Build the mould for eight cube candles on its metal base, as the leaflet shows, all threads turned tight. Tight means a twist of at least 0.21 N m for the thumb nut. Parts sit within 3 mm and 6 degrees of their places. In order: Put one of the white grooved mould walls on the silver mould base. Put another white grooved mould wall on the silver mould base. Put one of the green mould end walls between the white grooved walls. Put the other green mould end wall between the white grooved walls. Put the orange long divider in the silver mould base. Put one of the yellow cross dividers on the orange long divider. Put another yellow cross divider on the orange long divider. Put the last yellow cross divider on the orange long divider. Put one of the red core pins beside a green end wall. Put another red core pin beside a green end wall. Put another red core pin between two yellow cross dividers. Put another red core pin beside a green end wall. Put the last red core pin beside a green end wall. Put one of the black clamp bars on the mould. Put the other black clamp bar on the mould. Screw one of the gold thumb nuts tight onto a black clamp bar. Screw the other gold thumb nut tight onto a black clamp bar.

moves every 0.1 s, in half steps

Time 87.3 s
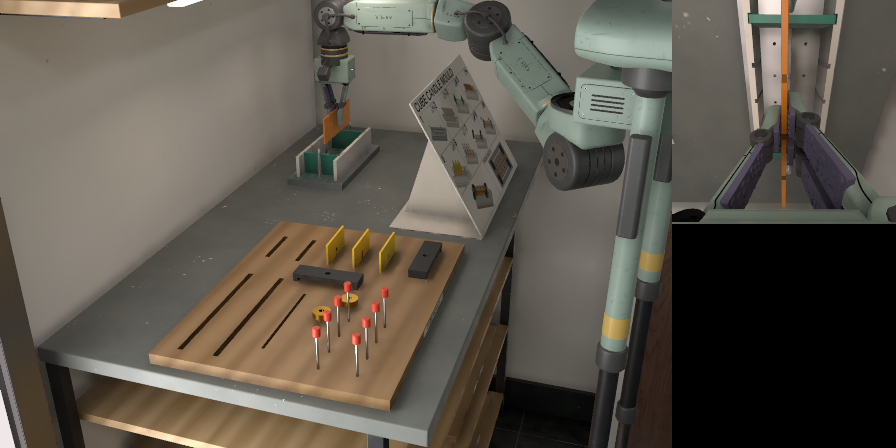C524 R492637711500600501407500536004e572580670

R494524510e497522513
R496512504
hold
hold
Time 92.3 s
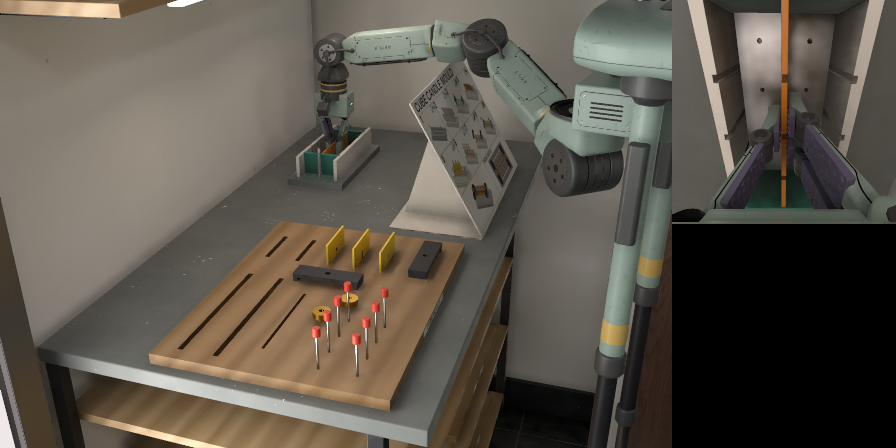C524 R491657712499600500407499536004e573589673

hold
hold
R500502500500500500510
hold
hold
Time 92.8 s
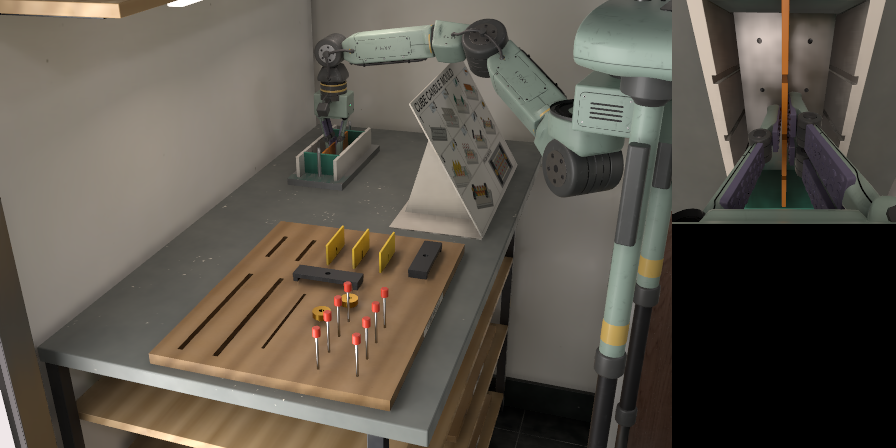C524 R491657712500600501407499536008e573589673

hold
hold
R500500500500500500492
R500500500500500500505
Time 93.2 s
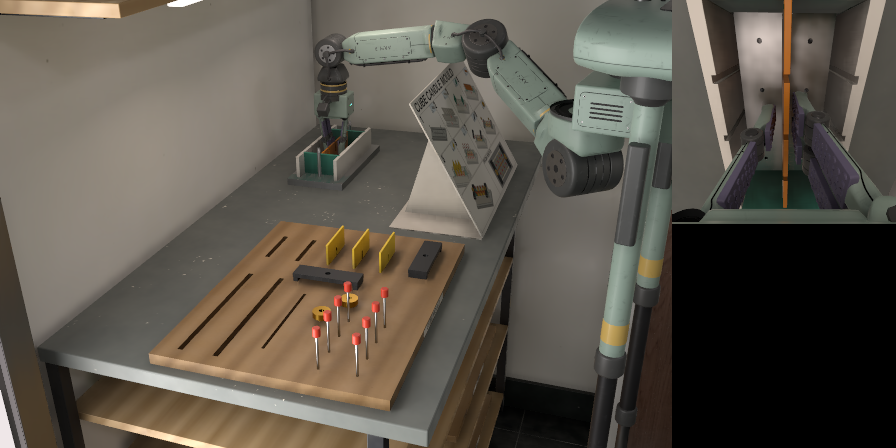C524 R491657712500600501407499536016e573589673

hold
hold
hold
hold
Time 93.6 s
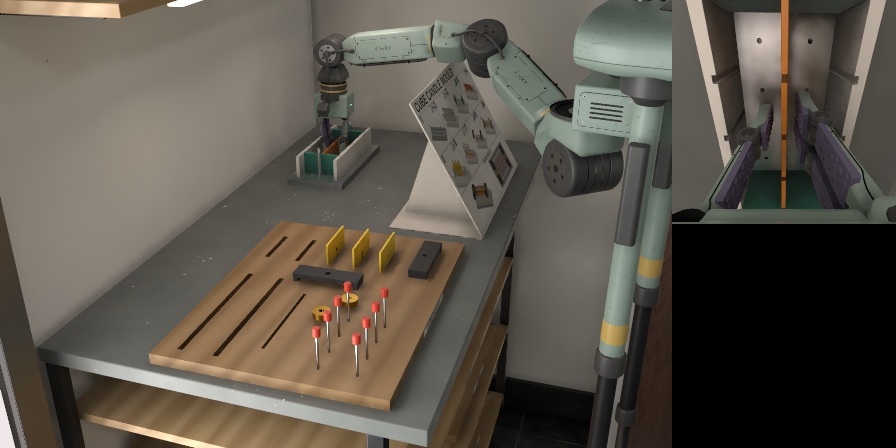C524 R491657712500600501407499536021e573589673

hold
hold
hold
R500494500
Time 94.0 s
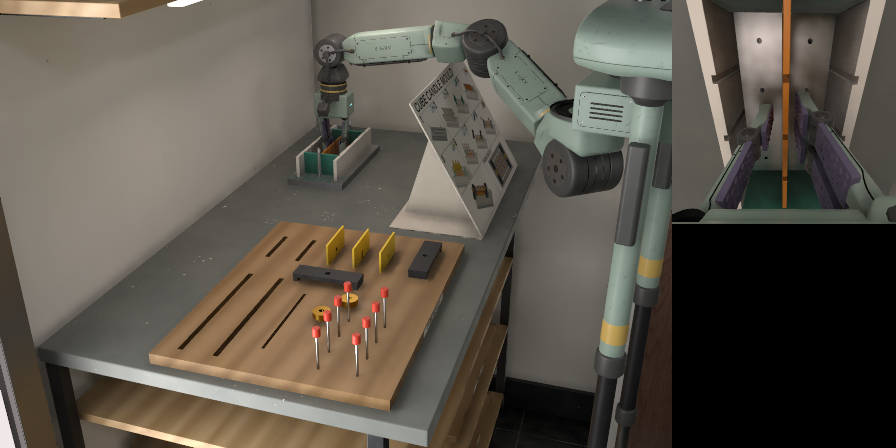C524 R491657712500600501407499536021e573589673

R500486500e500486500
R500480500e500480500
R500486500e501486502
Re500496500
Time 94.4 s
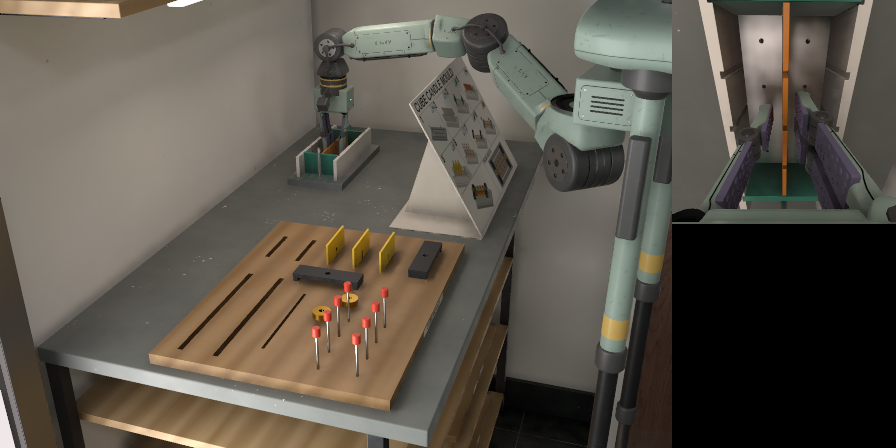C524 R491654712499600501407499536021e573586673

R500502500
hold
hold
hold
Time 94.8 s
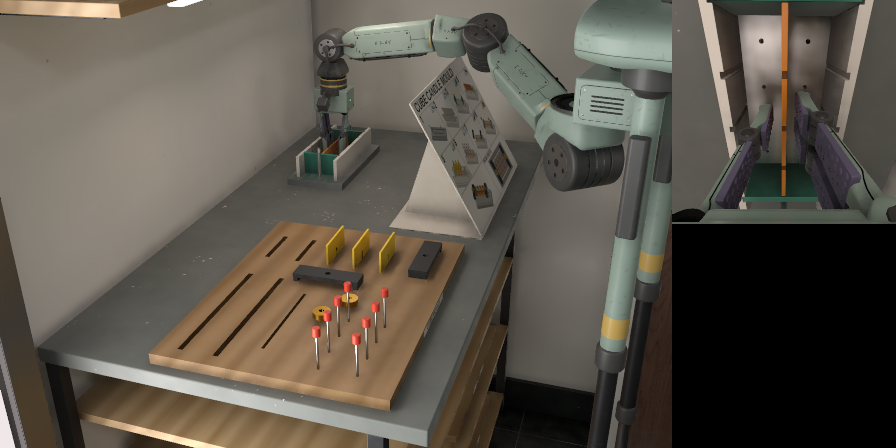C524 R491654712500600501407499536021e573586673

hold
hold
R500480500e503502501
R500460500e504502503
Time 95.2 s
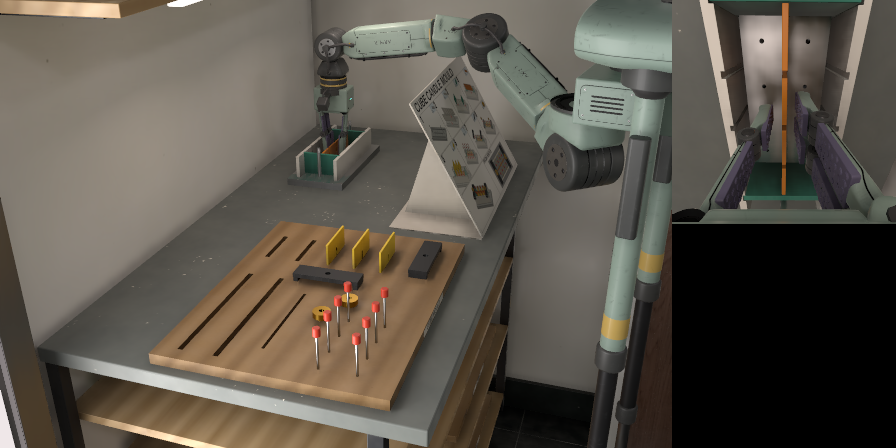C524 R491652712500600501407499536021e573586673

R500442500e502504504
R500434500e499506503
R500446500e496506502
R500466500
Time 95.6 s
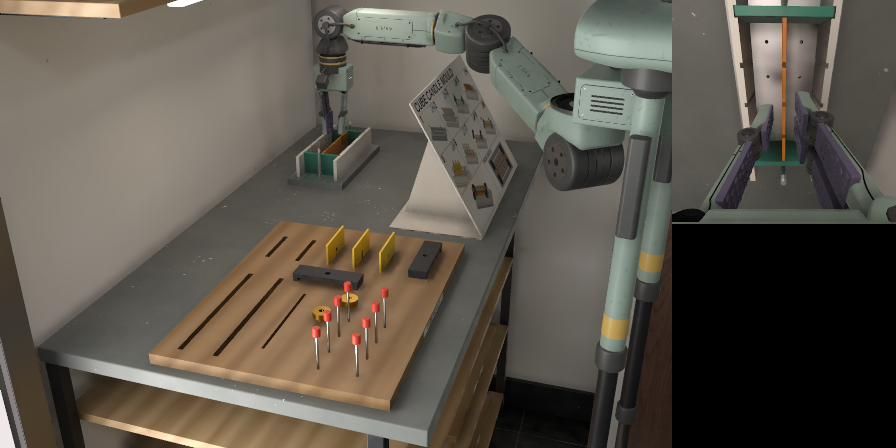C524 R491640712499600501407499536021e573587674

R500482500
hold
hold
hold
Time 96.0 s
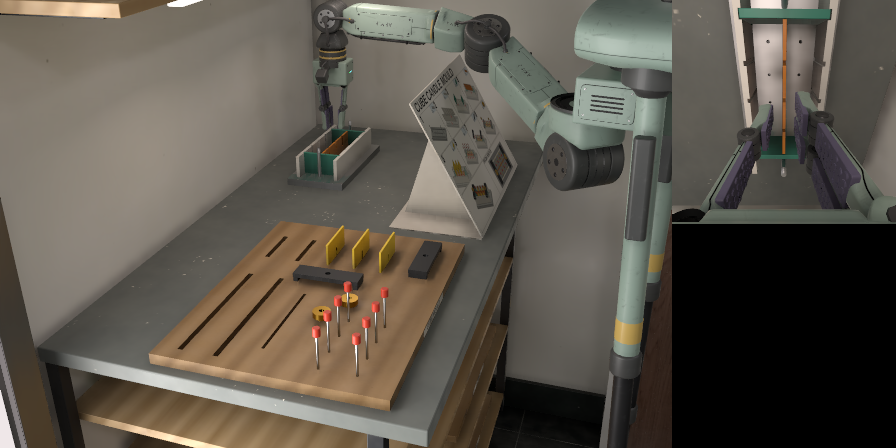C524 R491637712500600501407499536021e572586674

B498501503
B491502513
B481504528
B471505542
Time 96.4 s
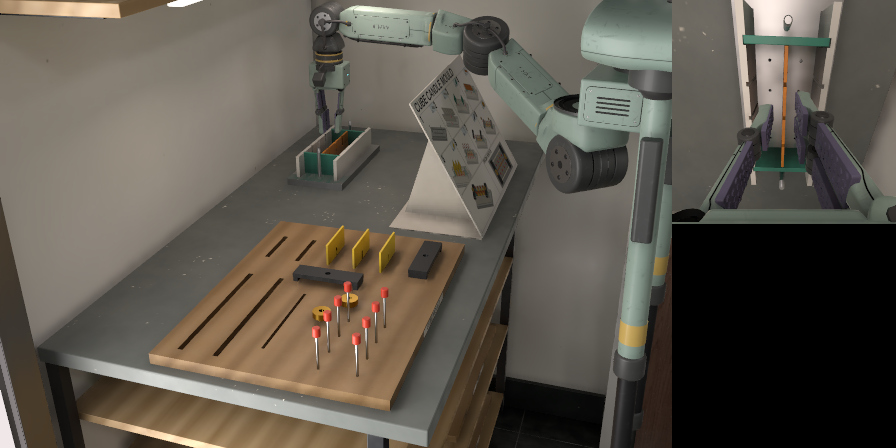C524 R488638703500600500405500532021e571586668

B463506554
B458507563
B454507568
B452507570
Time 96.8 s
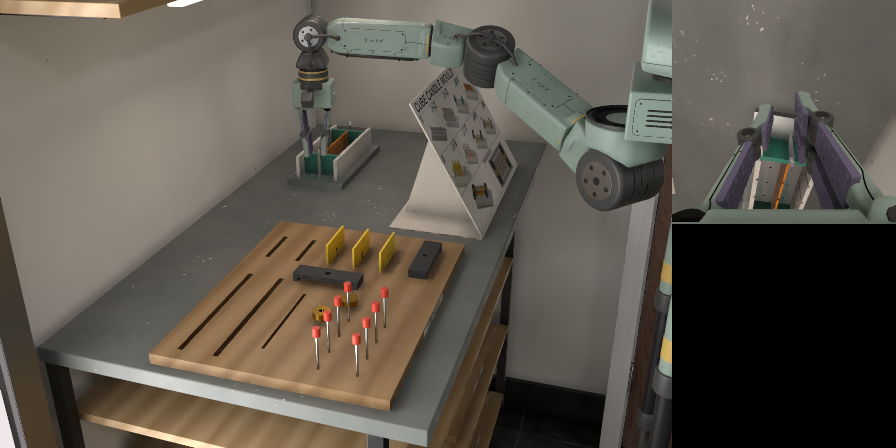C524 R480638659500600500401500514021e568586640

B453507569
B456507565
B461506558
B468505548
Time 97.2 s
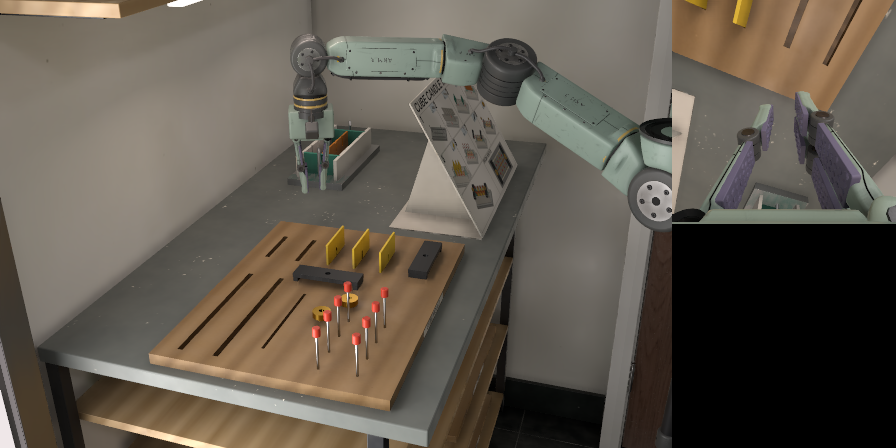C524 R481637611499600501400499494021e571586609

B476504536
B486503522
R498504502498500500500
hold
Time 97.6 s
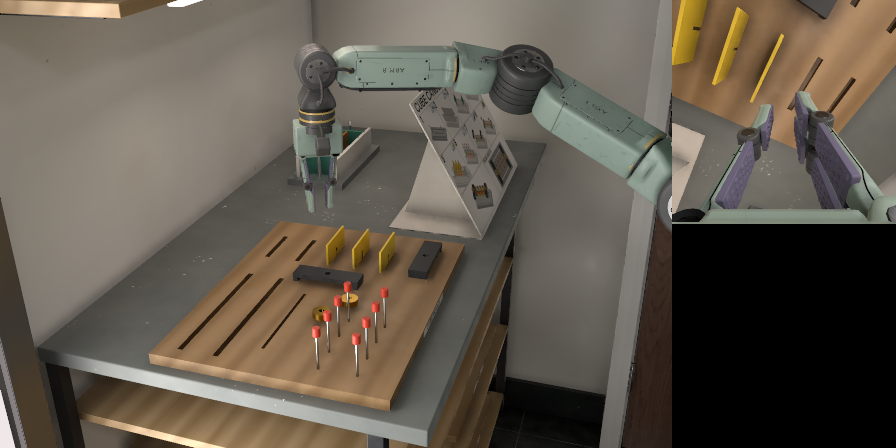C524 R483637592499600501401499487021e573586598

hold
hold
hold
hold
